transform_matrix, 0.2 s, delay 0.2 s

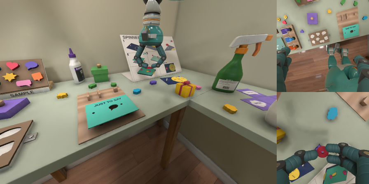R 560 -151 88, -1 0 -100, 51 86 0, 14, tips 0 -18 129, 12 13 131, -12 14 130. L 369 238 423, 0 0 -100, 0 -100 0, 126, tips 0 75 145, 12 -74 147, -12 -74 147. Base. Head -13 29. Camera 183 -20 188, 86 -19 -48, -22 -98 0
right matrix: -0.858 0.513 -0.006 0.560 0.513 0.858 0.002 -0.151 0.006 -0.001 -1.000 0.088; gripper: 0.014; thumb: 0.000 -0.018 0.129; index: 0.012 0.013 0.131; middle: -0.012 0.014 0.130
left matrix: 1.000 0.001 0.001 0.369 0.001 -1.000 -0.001 0.238 0.001 0.001 -1.000 0.423; gripper: 0.126; thumb: 0.000 0.075 0.145; index: 0.012 -0.074 0.147; middle: -0.012 -0.074 0.147
base: 0.000 0.000 0.000
head: -0.220 0.501

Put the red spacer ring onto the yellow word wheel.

right matrix: -0.663 0.749 -0.001 0.583 0.749 0.663 -0.004 -0.213 -0.002 -0.004 -1.000 0.088; gripper: 0.011; thumb: 0.000 -0.016 0.128; index: 0.012 0.011 0.130; middle: -0.012 0.013 0.130
left matrix: 1.000 0.001 0.001 0.369 0.001 -1.000 0.000 0.238 0.001 0.000 -1.000 0.423
